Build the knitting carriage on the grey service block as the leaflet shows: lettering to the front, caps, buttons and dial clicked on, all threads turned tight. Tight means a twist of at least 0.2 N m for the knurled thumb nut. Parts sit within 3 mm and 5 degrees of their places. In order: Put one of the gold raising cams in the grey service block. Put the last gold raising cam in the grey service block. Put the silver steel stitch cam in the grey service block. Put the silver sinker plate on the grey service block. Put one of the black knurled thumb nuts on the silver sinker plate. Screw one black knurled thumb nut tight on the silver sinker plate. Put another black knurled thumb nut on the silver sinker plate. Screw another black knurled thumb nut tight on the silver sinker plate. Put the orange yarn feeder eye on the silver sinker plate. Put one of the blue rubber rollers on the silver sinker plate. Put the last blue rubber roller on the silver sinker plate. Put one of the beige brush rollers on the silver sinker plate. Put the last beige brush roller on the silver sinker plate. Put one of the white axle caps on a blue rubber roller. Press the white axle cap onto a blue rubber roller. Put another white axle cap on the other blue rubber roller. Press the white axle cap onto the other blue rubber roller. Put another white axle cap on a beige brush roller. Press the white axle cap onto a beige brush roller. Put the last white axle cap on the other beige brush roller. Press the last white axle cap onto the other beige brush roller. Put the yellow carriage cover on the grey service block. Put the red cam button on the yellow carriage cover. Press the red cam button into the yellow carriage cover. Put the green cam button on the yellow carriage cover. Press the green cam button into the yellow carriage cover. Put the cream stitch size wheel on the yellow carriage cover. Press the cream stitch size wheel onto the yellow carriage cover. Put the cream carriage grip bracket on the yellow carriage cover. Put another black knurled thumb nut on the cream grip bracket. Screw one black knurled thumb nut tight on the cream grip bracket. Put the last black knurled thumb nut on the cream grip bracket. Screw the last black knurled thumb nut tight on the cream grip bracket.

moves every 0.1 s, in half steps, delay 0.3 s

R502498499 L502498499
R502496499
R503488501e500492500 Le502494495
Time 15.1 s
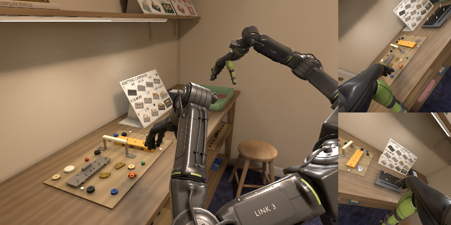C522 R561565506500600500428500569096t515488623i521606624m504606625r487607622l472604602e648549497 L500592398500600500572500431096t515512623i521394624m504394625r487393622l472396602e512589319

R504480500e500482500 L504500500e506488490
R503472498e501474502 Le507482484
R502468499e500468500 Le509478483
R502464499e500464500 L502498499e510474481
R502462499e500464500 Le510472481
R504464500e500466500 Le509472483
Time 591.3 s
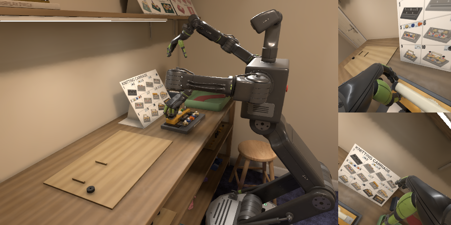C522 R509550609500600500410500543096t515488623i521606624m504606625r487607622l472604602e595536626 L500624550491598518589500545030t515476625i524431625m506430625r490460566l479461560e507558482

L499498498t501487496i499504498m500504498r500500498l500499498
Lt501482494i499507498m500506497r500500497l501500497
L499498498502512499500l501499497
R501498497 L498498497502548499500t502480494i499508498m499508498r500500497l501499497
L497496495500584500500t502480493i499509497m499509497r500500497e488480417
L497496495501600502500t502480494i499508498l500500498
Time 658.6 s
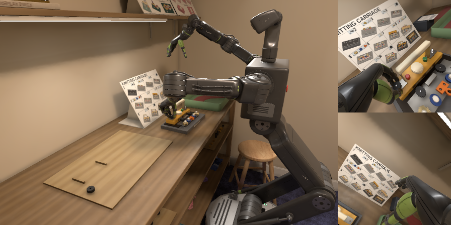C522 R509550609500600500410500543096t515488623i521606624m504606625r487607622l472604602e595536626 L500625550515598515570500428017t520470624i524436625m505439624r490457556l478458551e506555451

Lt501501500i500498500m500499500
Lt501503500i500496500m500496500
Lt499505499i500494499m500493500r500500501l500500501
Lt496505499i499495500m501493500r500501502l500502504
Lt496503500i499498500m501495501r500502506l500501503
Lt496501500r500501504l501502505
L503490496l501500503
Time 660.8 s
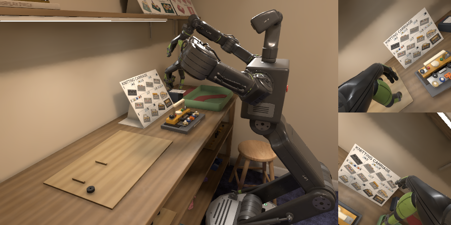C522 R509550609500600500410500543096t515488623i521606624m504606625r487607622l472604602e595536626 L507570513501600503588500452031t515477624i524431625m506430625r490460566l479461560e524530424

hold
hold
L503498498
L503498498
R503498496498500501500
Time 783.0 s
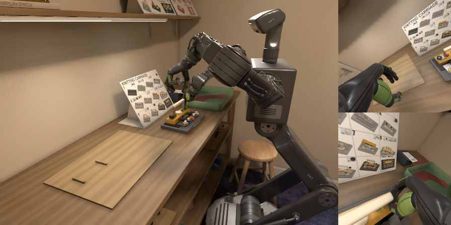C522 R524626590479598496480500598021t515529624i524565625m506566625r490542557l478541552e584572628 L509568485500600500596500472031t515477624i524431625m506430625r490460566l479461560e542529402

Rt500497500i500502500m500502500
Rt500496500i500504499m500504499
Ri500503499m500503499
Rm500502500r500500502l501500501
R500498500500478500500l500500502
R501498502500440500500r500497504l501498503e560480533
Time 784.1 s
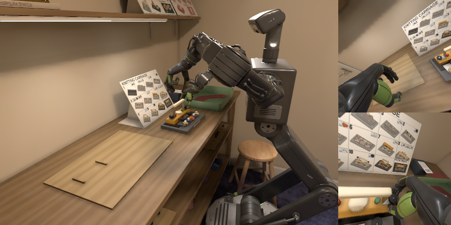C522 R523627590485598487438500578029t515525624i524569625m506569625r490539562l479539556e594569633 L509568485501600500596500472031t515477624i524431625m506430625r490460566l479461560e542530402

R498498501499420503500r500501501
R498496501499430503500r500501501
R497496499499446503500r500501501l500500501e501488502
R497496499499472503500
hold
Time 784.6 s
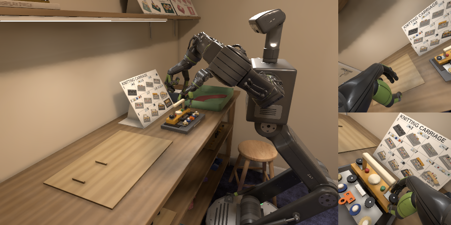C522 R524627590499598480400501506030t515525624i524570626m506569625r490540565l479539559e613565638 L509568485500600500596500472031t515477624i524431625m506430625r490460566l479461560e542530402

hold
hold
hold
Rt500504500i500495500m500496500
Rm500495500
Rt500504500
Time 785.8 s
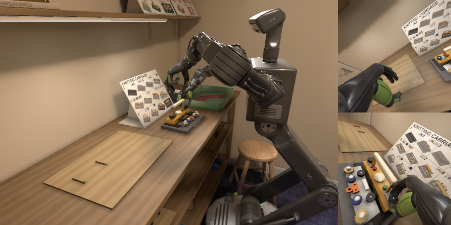C522 R523627590502598479401500488020t515530624i523564625m506565625r490540564l479539558e613564638 L509568485500600500596500472031t515477624i524431625m506430625r490460566l479461560e542529402

R506498499499568498500t501509498i499495499m500494498r500500497
R505498497499578498500t501509498r500501497l500500498
R503496498500586500500t501509498i499494499l500500498
R503496498500592500500t501508498m499494498r500501498l500501498
R503498496500598500500t501507499i499496499m499496499r500501498
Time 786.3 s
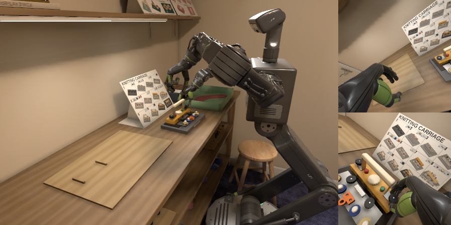C522 R524627590496598480402500521020t515530624i524564625m507566625r490540560l480539555e613565638 L509568485500600500596499472031t515477624i524431625m506430625r490460566l479461560e542529402

R503498496500600500500t501505499i499497499l500501499e391512460
R503498498500598500500t501504499i499498499m500498499r499502499l500501500
R503496498499566498500t502503499i500499499r499501501l500501501
R503498498501528497500t501503500m500499500r500500503l500500502
Rt501503499m500498499r500499503l500499503
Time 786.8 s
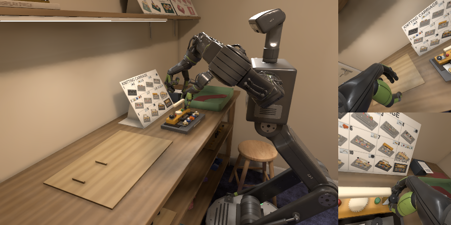C522 R523626590481598490453500588020t514529624i524564625m506565625r490541557l479540552e592569632 L509568485500600500596500472031t515477624i524431625m506430625r490460566l479461560e542530402

Rt501504499i499498500m500497499
Rt501503499m500498499
Rt500501500i500499500m500499500l500501499
Rt500499500i500501499m500501500r500500499
Rt500497500i500503499m500503500
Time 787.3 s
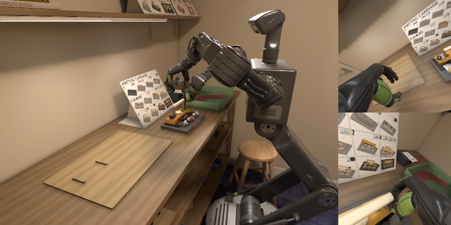C522 R523626590480598496481500598021t515529624i524565625m506565625r490541560l478540555e583571628 L509568485500600500596500472031t515477624i524431625m506430625r490460566l479461560e542530402

Rt500496500i500504500m500505500
Rm500504500
R502498499498496501500m500501500r500500502l500500501
R501498502498466501500l501498503
R502498503500428500500l501499504e573482537
R502498503501406502500r500500502l501499504
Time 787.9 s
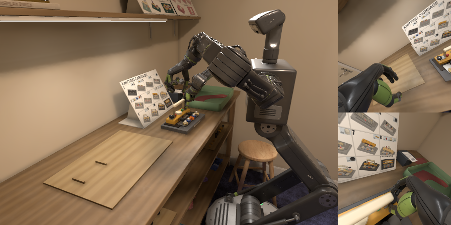C522 R524626590480598496481500598029t515525624i524568625m506570625r490541559l478541554e583571628 L509568485500600500596500472031t515477624i524431625m506430625r490460566l479461560e542530402

R501498502501398502500r500500502l500500502
R501498502501400502500r500500502l500500502
R501498502501402502500r500500502e576480517
R500498500500412500500r500500502
R498496501499424503500i500501500
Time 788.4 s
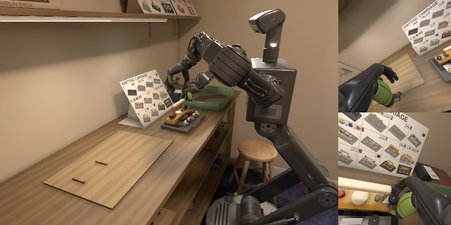C522 R523627590487598485427500568029t515524624i524569625m506569625r490541563l479539558e602568636 L509568485500600500596500472031t515477624i524431625m506430625r490460566l479461560e542530402

R497496502499432503500r500499501
R498496501499454503500r500499501
R499496498499480503500
hold
hold
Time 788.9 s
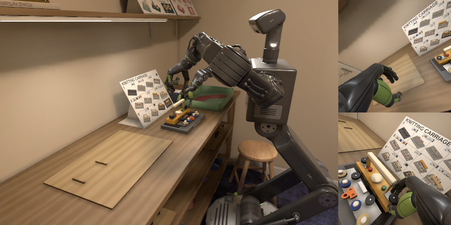C522 R524627590501598480400501497030t515524624i524569625m506569625r490541565l478539559e613564638 L509568485501600500596499472031t515477624i524431625m506430625r490460566l479461560e542530402

Rt500503500i500498500m500498500
Rt500505500i500495500m500495500
hold
Rt501507498i499497499m500497499
Rt501515495i499494498m500494497r500500497l501500497
Rt501512497i499496499m500495498
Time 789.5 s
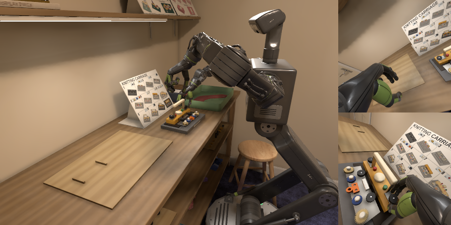C522 R523627590502598479401500488026t515526624i524568625m506567625r490540566l478539559e613564638 L509568485500600500596500472031t515477624i524431625m506430625r490460566l479461560e542530402

Rt501512497i499495499m500494498r500500497
R502496499500520500500t502514496i499494498m500493497r500500497l501500498
R503496498499548498500t501513496i499495498l501500498
R503498498499564498500m500493498r500500497l500500498
R503498498500576500500i499494499r500500497l500500498
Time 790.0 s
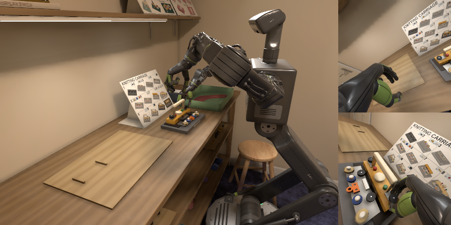C522 R524627590502598479401500488020t515530624i524564625m506565625r490540563l479539557e613564638 L509568485500600500596500472031t515477624i524431625m506430625r490460566l479461560e542530402

R503496498500586500500t502515496i499493499m499491498l500500498
R503496498500592500500t502517495i499491498m499490496r500501497l500501498e427506484
R503496498500596500500l500501498
R503498498500600500500t501514496i499494498m500493497
R503498498500602500500t501511497i499496499m500495498r500501499l500501499e395516456
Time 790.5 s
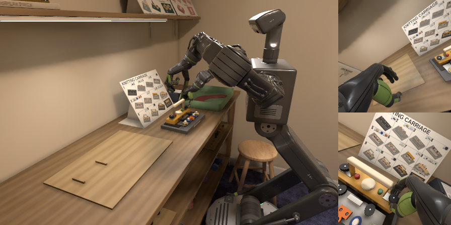C522 R524627590491598482412500547019t515530624i524564625m506566625r490540559l479539554e608567637 L509568485500600500596500472031t515477624i524431625m506430625r490460566l479461560e542530402

R503496498500576500500t501510498i499497499m500496499l500501499
R502496499499534498500t501508498i499497499r499502499
R503496501499508498500t501506499i500498500m500496499
Rt501505499m500497499r499501500
Rt500503499i500499500r500500501l500500501
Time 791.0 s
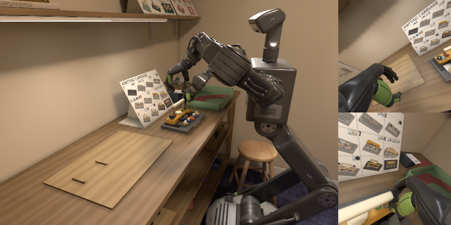C522 R523626590479598496477500597020t515530624i524564625m506565625r490541557l478541551e584570628 L509568485501600500596499472031t515477624i524431625m506430625r490460566l479461560e542529402

Rt500502499m500499499
Rt500501500i499500500m500501500r500500499l501500500
Rt500498500i500503500m500503500r500500499l500500499
Rt500497500i500504500m500504500
hold
Rt500497500m500501500r500500501l500500501
Rr500497503
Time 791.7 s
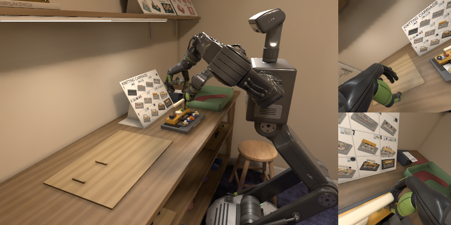C522 R523626590480598496481500598023t515528625i524565626m506567625r490542556l478542551e583570628 L509568485500600500596500472031t515477624i524431625m506430625r490460566l479461560e542529402

Rr500498506l501498505
R503500501500474500500r500499504l501499503
R501500502500434500500r500500503l501498505
R502498503501408502500r500501504l501499504e595480543
R502496503501400502500l501499504
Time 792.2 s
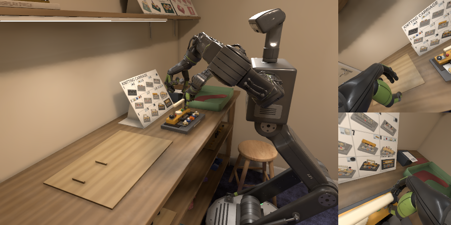C522 R523626590480598495478500598029t515524624i524569626m506569625r490540560l478540554e583570628 L509568485501600500596499472031t515477624i524431625m506430625r490460566l479461560e542529402

R503496501501402502500r500501503
R500498500500402500500r500500502
R498498501500410500500e554480511 Le500498500
R497496502499424503500
R498496501499434503500
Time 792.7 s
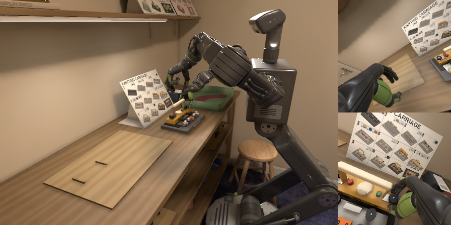C522 R524627590491598482412501548030t515524624i524569626m506569625r490541565l479539559e606567637 L509568485500600500596500472031t515477624i524431625m506430625r490460566l479461560e542530402

R498498501499450503500
R498496501499474503500
hold
hold
hold
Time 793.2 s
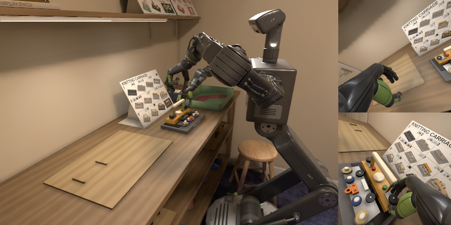C522 R523627590502598480401500489030t515524624i524569626m506569625r490541566l479539559e613564638 L509568485500600500596500472031t515477624i524431625m506430625r490460566l479461560e542529402

Rt500505500i500494500m500495500
hold
Rt500505500i500494500m500495500
Rt500501500i500499500m501500500
Rt502514496i499492498m500494498r500500499l500500499
Rt503528489i498486494m499487494r500500497l500500498
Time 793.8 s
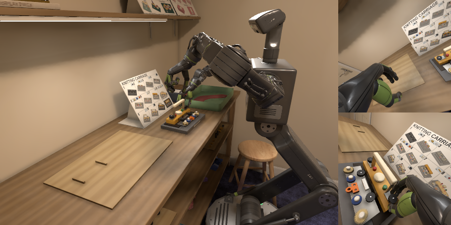C522 R523627590502598479401500488022t515527625i524564626m506565625r490541566l479539559e613564638 L509568485500600500596500472031t515477624i524431625m506430625r490460566l479461560e542529402

Rt504534485i497482493m499484492l501500497
Rt504530488i497485494m499486494r500500497
R503496498500512500500i497484494m500486494r500500497l501501497
R503496498499538498500t503523492i498487496m500489496
R505498497499560498500t502518494i498489497m500491497r500500497l500500498
R505498497500570500500t503519494r500500497l500500498
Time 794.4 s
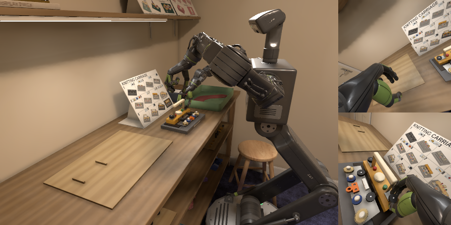C522 R523627590502598479401500489018t515530624i524563625m506564624r490540562l479539556e613564638 L509568485500600500596500472031t515477624i524431625m506430625r490460566l479461560e542529402

R505496497500580500500m499490496l500500498
R504496495500590500500r500501497l500501498
R503498496500596500500e413506480
R503496496500598500500t502518494l500501499
R503496496500600500500r499501499l500501499
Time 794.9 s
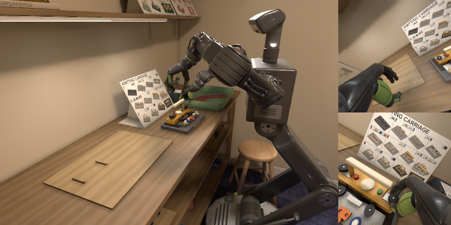C522 R524627590490598482413500549018t515530624i524564626m506564625r490540558l479540553e610566637 L509568485500600500596500472031t515477624i524431625m506430625r490460566l479461560e542529402

R503496496499588498500m500492497
R503496496501550497500i498490497r499501499l500501499
R503496498502516499500r500502499
Rt504516495i498491497
Rt504518494i498489496m500491496
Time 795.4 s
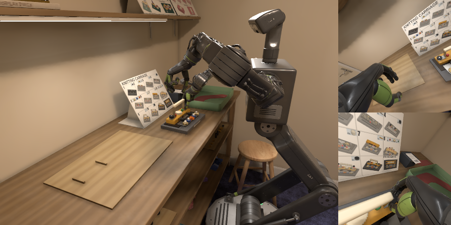C522 R523626590479598495478500598018t514530624i524563626m505564625r490542556l478541551e586570629 L509568485501600500596499472031t515477624i524431625m506430625r490460566l479461560e542529402

Rt502512497i499493498m500494498
Rt500503500i500498500m500499500r500499500
Rt499499500i500502500m500502500
Rt499497500i500503500m500504500
Rt499496500i500504500m500505500
Rt500496500
Rt500498500i500503500m500501500r500500501l500500501
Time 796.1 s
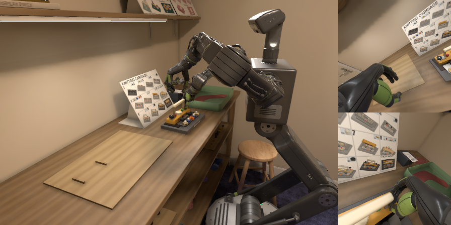C522 R523626590479598496480500598021t514528625i524564626m505565625r490543556l478542551e583570628 L509568485500600500596500472031t515477624i524431625m506430625r490460566l479461560e542529402

Rt501499500r500498503l500499503
R501500502500490500500r500498506e507488505
R501500502500456500500t501500500m501500500r500499504l501498505
R501498502500424500500r500500503l500499503
R504496503500410500500r500500502l501498503
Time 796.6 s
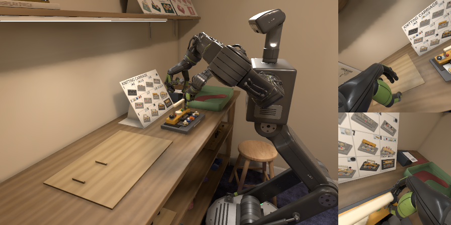C522 R523626590479598496480500598030t514524624i524569626m505569625r490541558l478541552e583570628 L509568485500600500596500472031t515477624i524431625m506430625r490460566l479461560e542529402

R504496503501408502500r500500502l501499503
R501498502501406502500r500500502e590484525
R498498501500410500500r500500502
R498498501500418500500r500500502l500500501
R500498500499426503500r500500502l500500501e528486505 Le500500500
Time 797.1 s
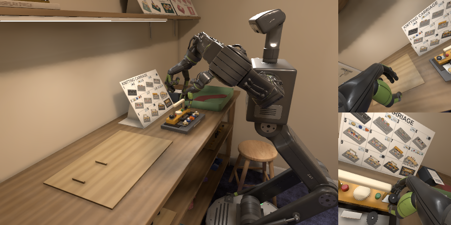C522 R524627590488598484420500560030t514524624i524570626m506569625r490541563l479539558e602567636 L509568485500600500596500472031t515477624i524431625m506430625r490460566l479461560e542529402

R498496501499448503500
R498494501499476503500
hold
hold
Rt501501500i500497499m500499500
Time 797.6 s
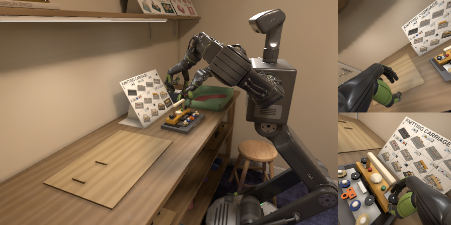C522 R523627590500598480400500501030t514524624i524570626m506569625r490540566l479539559e613563638 L509568485501600500596499472031t515477624i524431625m506430625r490460566l479461560e542529402

Rt501505500i500493499m500495500
hold
Rt500505500m500495500
Rt499500500i499500500m500499500
Rt501517495i498493498m499492497r500500499l500501499
Rt503532487i497485495m499485493r500500497l501500498
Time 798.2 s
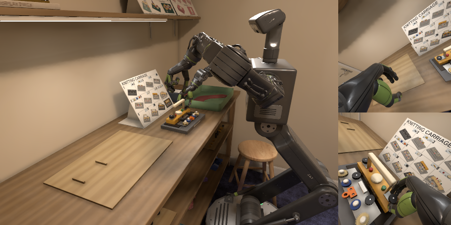C522 R523627590500598479400500500023t515528624i524565625m506566626r490541566l479539559e613563638 L509568485500600500596500472031t515477624i524431625m506430625r490460566l479461560e542529402

R502498499t505540480i497479492m499479490l501500497
Rt505538481r500500497l501500497
Ri497479492r500500497
Rt504537482i497480492r500500497l500500498
Rt503535484i498481493m499482492r500500497l500500498
Rt502532486i498482494m499483493l500500498
